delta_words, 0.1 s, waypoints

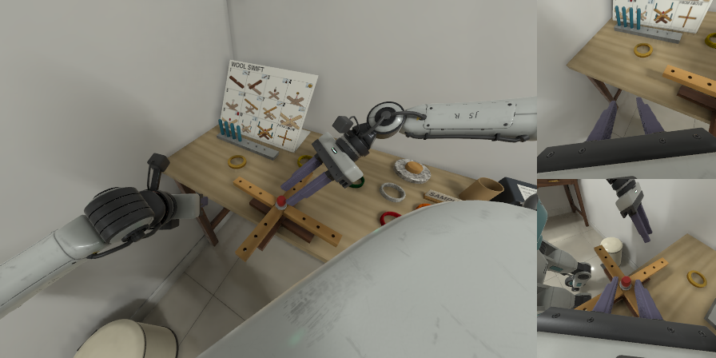R 54 365 291, -69 70 -16, -23 0 97, 38. L -210 414 301, -2 77 64, 100 0 3, 46. Base. Head -32 47. Camera 488, 0 73 68, 100 0 0

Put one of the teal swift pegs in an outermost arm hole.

R left 2 up 24 away 42 cw 6 close 11 L near 1 tipaway 0 B500500500 E501500
